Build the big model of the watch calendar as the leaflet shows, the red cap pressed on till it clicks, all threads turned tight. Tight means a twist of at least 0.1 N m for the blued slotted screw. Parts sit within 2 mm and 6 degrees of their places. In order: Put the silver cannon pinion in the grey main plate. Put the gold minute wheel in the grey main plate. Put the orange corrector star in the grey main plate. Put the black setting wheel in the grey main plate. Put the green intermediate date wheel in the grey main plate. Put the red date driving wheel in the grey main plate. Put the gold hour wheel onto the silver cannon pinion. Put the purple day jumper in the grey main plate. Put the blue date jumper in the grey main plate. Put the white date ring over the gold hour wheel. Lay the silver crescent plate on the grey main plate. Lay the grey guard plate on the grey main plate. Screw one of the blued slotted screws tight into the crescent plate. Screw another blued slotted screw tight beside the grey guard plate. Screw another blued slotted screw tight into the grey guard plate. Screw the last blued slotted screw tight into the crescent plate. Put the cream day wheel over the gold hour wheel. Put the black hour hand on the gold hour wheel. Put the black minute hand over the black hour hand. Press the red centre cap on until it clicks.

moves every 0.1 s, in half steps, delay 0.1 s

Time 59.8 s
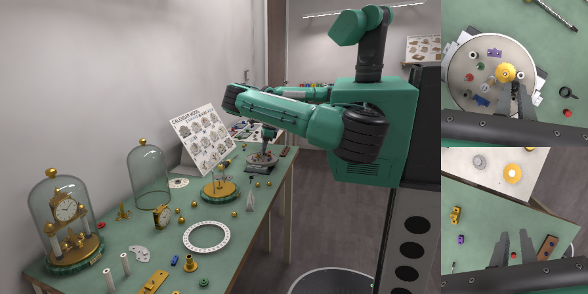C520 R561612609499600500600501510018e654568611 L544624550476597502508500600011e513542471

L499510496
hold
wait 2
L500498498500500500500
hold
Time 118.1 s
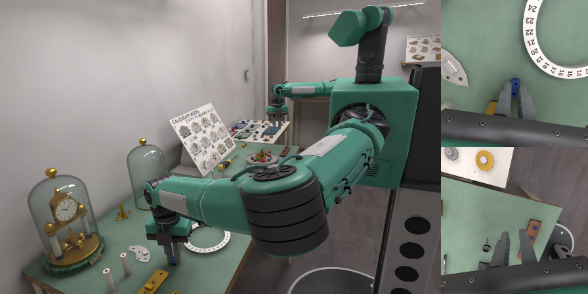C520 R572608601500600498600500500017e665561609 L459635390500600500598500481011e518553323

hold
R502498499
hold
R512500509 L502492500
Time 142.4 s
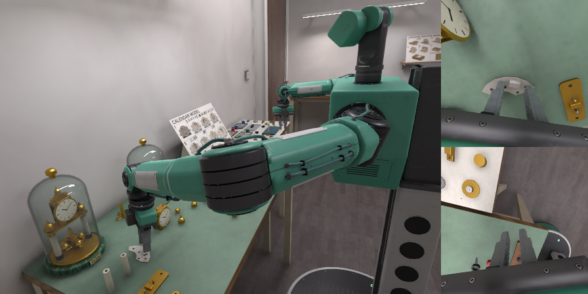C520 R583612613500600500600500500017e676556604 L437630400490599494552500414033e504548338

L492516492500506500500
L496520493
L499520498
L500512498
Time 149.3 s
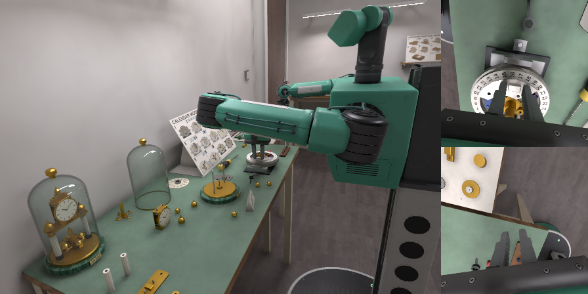C520 R583612613500600500600500500017e676556604 L537622530505599511410500543025e493544443

L499466496
L486450490500498500500
L467446482498498501508
L435460470495498503500
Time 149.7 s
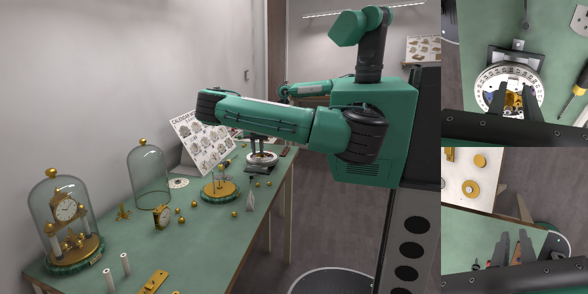C520 R583612613500600500600500500017e676556604 L535614529505599510410500543025e492541441

L411482459493498502500
L400504453493498502500
L400520455493500502500
L406534456493500502500
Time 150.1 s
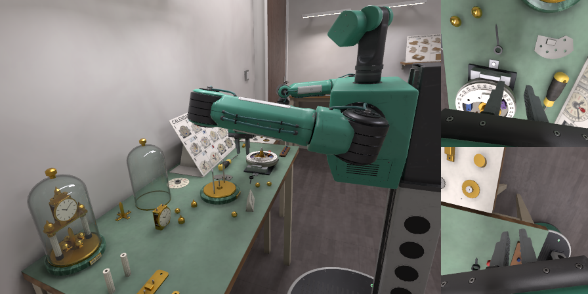C520 R583612613500600500600500500017e676556604 L516612520503600506409500542033e488539430

L414546458495498503500
L430556466495498505500
L449562475495498503500e495526495
L473554485497500503500
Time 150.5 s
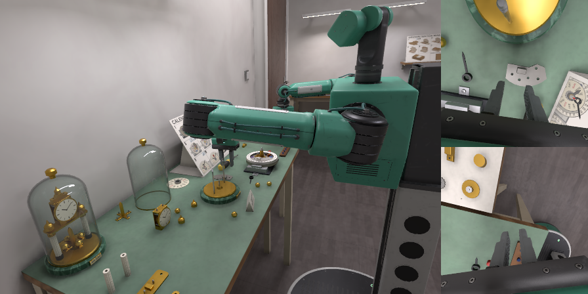C520 R583612613500600500600500500017e676556604 L498623513501600501409500541033e485544422

L489540493498500501500
L499520496
hold
hold
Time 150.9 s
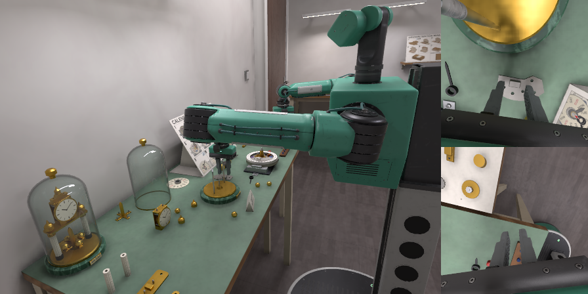C520 R583612613500600500600500500017e676555604 L496630512501600500409501541033e485548423

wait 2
L502508500
L502518500502502500500
L500522500
L500520498
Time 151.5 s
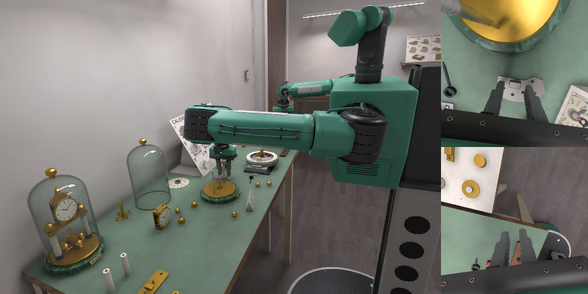C520 R583612613500600500600500500017e676556604 L496632512500600500409500541033e485549423

L500512498
L500504498500500502467
hold
L503498497
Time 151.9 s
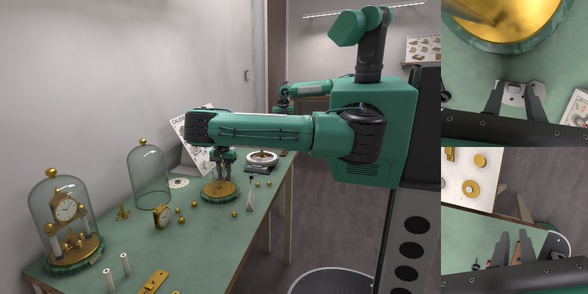C520 R583612613500600500600500500017e676556604 L496635512500600500409500542025e485551424

hold
L501494496
L500478498
L504458501
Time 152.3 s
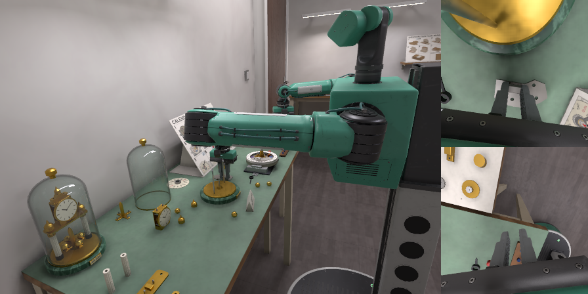C520 R583612613500600500600500500017e676556604 L496635512500600500409500542019e485551424

L517434508
L533418518
L553416534500502500500
L571426546
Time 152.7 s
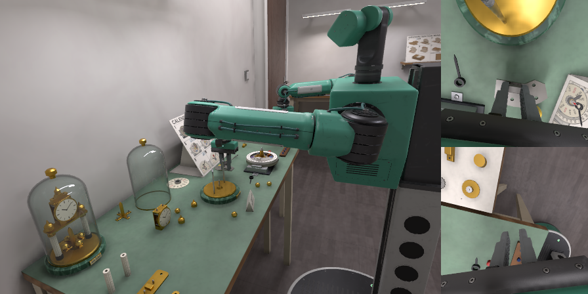C520 R583612613500600500600500500017e676555604 L499623514500600500409500541019e486544424

L584438554
L589448557e532470570
L592458560e538476578
L592466560e542486580
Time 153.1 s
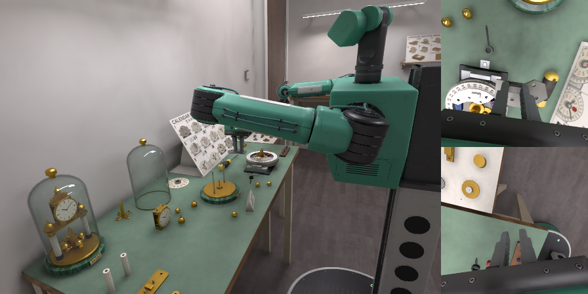C520 R583612613500600500600500500017e676556604 L516609526500600500409500542019e491537437

L594476560e546492581
L594486560500502498500e550496580
L585502554
L571522544
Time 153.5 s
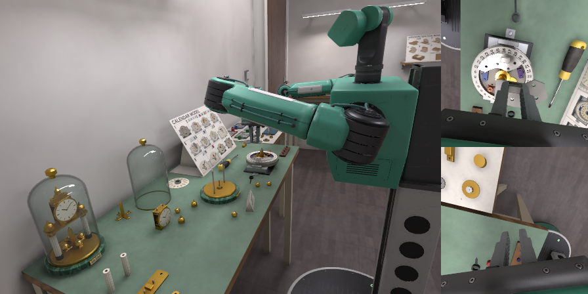C520 R583612613500600500600500500017e676556604 L537604540500600499410500543019e501534454

L543546525502500500500
L517564508
L502560499
L499542496
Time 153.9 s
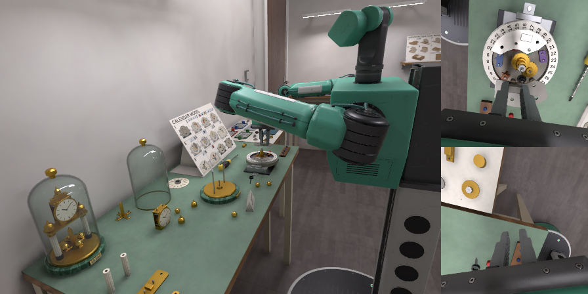C520 R583612613500600500600500500017e676556605 L547613547500600500410500543019e507539464

L501520496
hold
hold
hold
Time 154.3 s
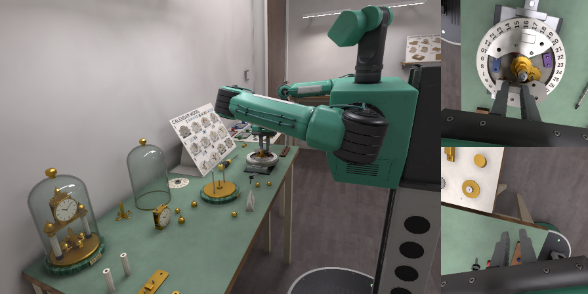C520 R583612613500600500600500500017e676556604 L547620546500600500410500543019e507542464

hold
hold
hold
L499498496
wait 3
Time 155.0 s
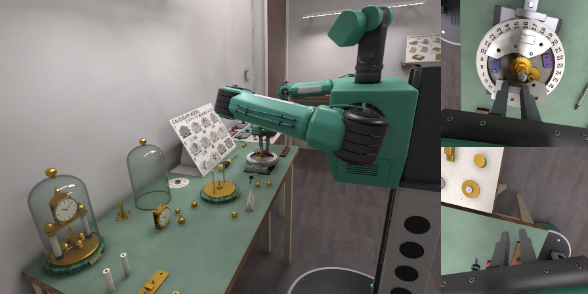C520 R583612613500600500600500500017e676556604 L546620546500600500410500543019e506542464

L501498496
L502502492
L501504488
L499506489
L500506492500498500500
L501508496
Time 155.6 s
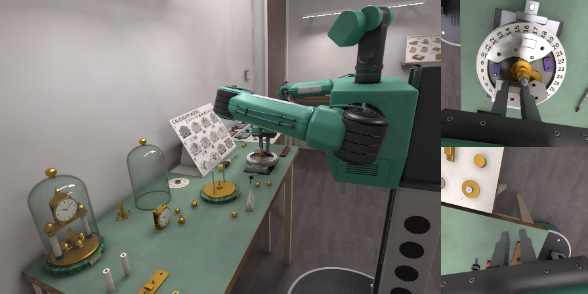C520 R583612613500600500600500500017e676556604 L546621545500600500410500543019e506543463

L500508498
L500508498
L500504498
hold
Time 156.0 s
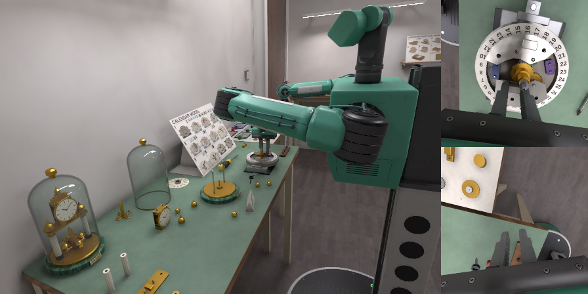C520 R583612613500600500600500500017e676556604 L546623545500600500409500542019e506544463

hold
L500498498500500500500
hold
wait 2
L500498498500500500510
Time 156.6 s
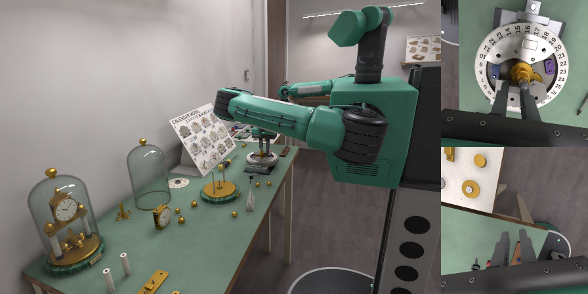C520 R583612613500600500600500500017e676556605 L546623545500600500409500542019e506544463

L500498498500500500505
hold
hold
R501496496 L503496497
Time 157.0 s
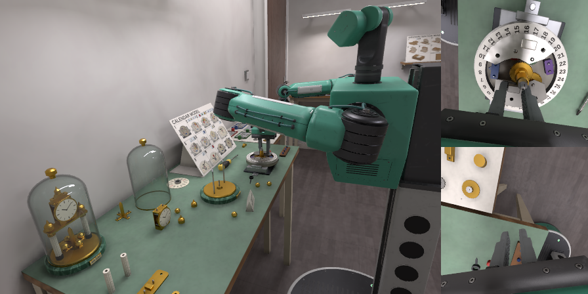C520 R583612613500600500600500500017e676556604 L546623545500600500409500542024e506544463

R499480487500496500500 L503482497
R496464474500492500500 L501462496
R489466444500484500500 L496430493
R480478413500476500500 L489404485
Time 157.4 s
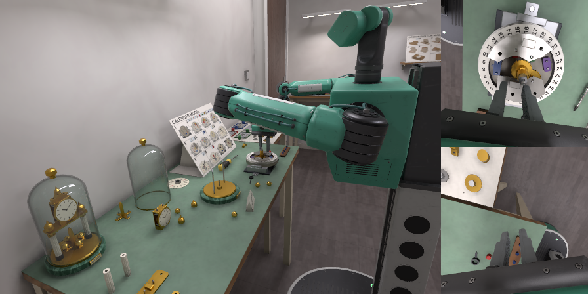C520 R582608609500600500600500504017e676556605 L546617544500600500409500542024e506542463

R475496393500470500500 L473394469
R475512385500468500500 L456396452
R475528385500468500500 L442410434
R476542391500468500500 L433426422
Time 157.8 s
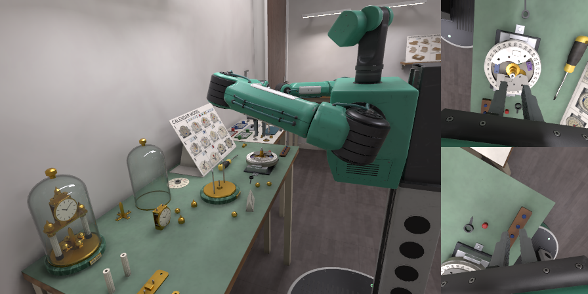C520 R577608587500600500596500526017e669560607 L539595537500600500409500542024e502531454

R480558406498470500500 L427442412
R487568427498472500500 L424454407
R495562455500480500500 L423466405e468486395
R497548479500488502500e485512501 L421474404
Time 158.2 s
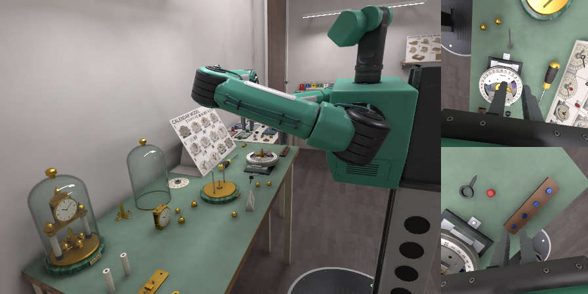C520 R572622569500600500588500547017e657568610 L523583518500600500409500542024e493525432

R500526492 L425484405
R501508496500498500500 L431494411
L449508432
L470518455
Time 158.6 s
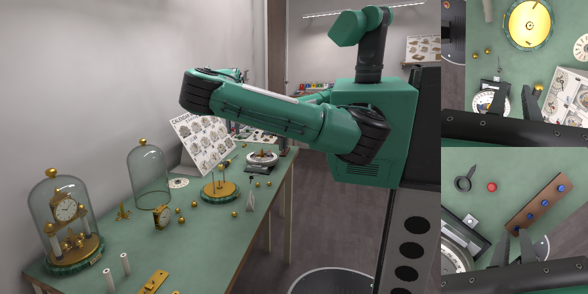C520 R572627567500600500587500550017e655570611 L506581498501600500409500542024e487525406

L487514478
hold
hold
hold
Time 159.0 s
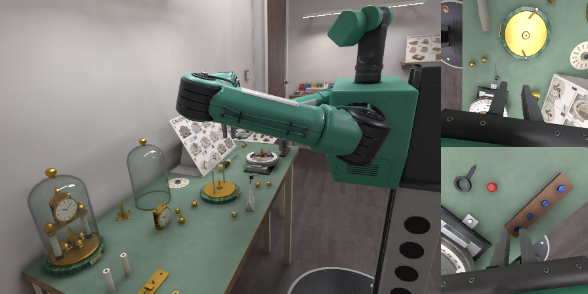C520 R572627567500600500587500550017e655570610 L504583495500600500409500542024e487527403

R504508501
R507520504
R505522503
R504518501
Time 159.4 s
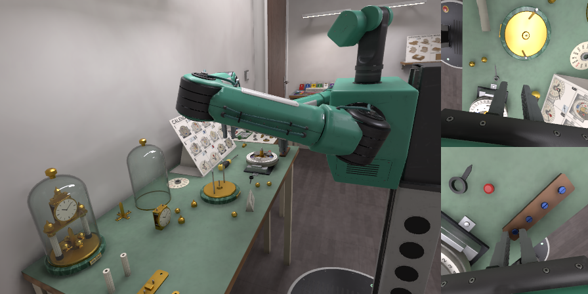C520 R573630568500600500587500550017e656570610 L504583495500600500409500542024e487527403

R500510498
R500504498500500500484
hold
hold
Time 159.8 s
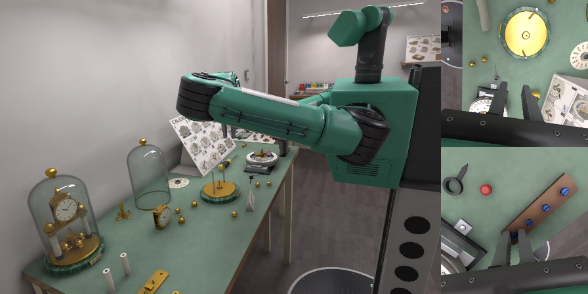C520 R573632568500600500587500550010e656571610 L504583495500600500409500542024e487527403

hold
R500494498
R500476498
R499456496500496500500
R497438489500478500500
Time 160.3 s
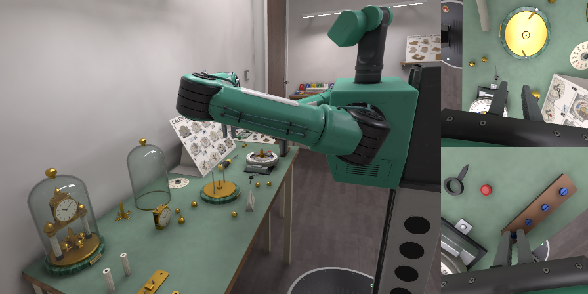C520 R573631569500600500587500550010e656570610 L504583496500600500409500542024e487527403

R490428481500456500500
R479428468500442500500
R470432453500436500500
R463440443500434500500
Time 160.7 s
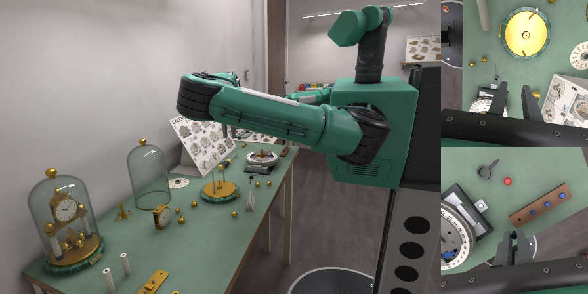C520 R570614563500600500564500576010e647570612 L504583495500600500409500542024e487527403

R458448436500434500500
R456458429500434500500e385510498
R454466427500434500500e383496491
R452472426500434500500e387474489
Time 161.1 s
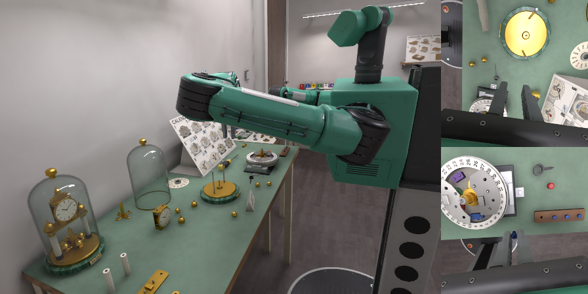C520 R562605552500600500525500597010e629573612 L504583496500600500409500542024e487527403

R453482424500434500500e393468484
R454498427500436502500e401488475
R459518432498440501500e419498476
R474548454498460501500e456502485
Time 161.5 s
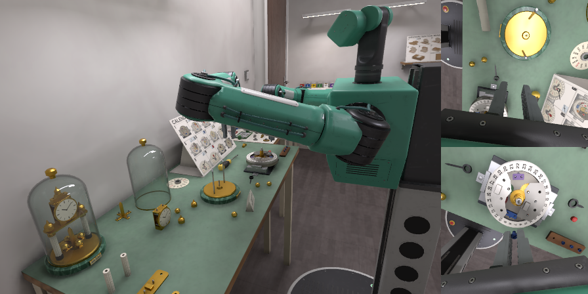C520 R551602536500600500476500597010e605568608 L504583495500600500409500542024e487527404

R491570479500480500500e489520495
R501566494
R502548499
R502524499
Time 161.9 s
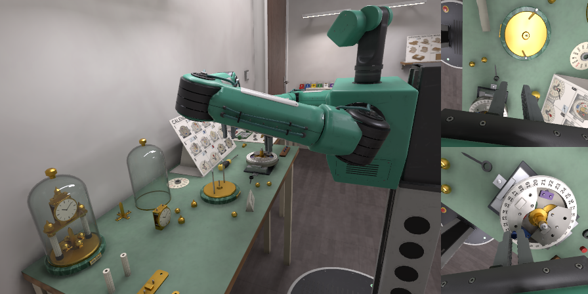C520 R548614530501600500457500590010e600571606 L504583495500600500409500542024e487526403

R502506499
hold
hold
hold
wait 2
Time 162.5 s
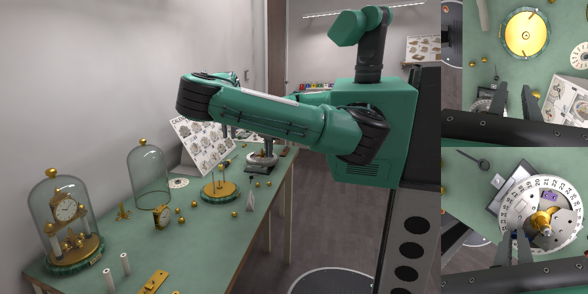C520 R548618530500600500457500590010e600573606 L504583495500600500409500542024e487526403

R502498500
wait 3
R502500499
R502502500
R502504500
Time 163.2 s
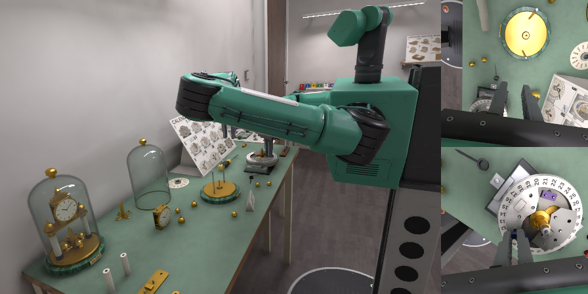C520 R548618530500600500457500590010e601573606 L504583495500600500409500542024e487526403

R502506499
R502506499
hold
R500502498
